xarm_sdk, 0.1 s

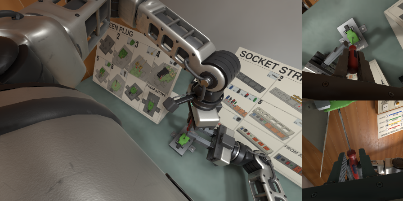R 324 105 913, -32 93 16, -94 -33 0, 26. L 323 113 945, 1 0 -100, 67 74 1, 17. Base. Head 46 53. Camera 92 53 1330, 42 43 -80, 72 -70 0
right.set_servo_cartesian([324.2, 105.0, 912.9, -1.6, 80.9, 107.5])
right.set_gripper_position(201)
left.set_servo_cartesian([322.8, 113.2, 944.7, 179.7, 0.3, 137.9])
left.set_gripper_position(132)
base.move(0.0, 0.0, 0.0)
head.move(45.7, 52.7)

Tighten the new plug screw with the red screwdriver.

right.set_servo_cartesian([324.4, 105.0, 912.8, -1.5, 80.9, 107.6])
left.set_servo_cartesian([322.1, 112.5, 943.7, 179.7, 0.3, 111.9])
left.set_gripper_position(0)
